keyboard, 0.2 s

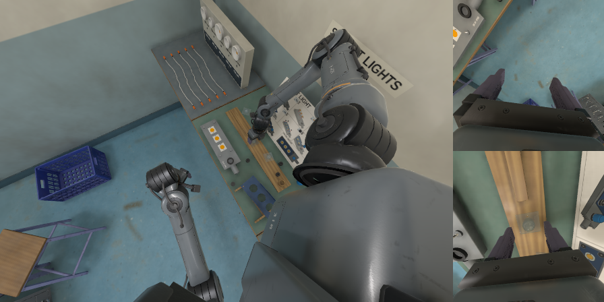R 168 873 400, 0 100 0, 87 0 50, 62. L -184 669 90, 0 100 0, -42 0 -91, 94. Base. Camera 1725, 0 94 35, 100 0 0

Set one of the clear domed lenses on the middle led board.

R> f13 w1
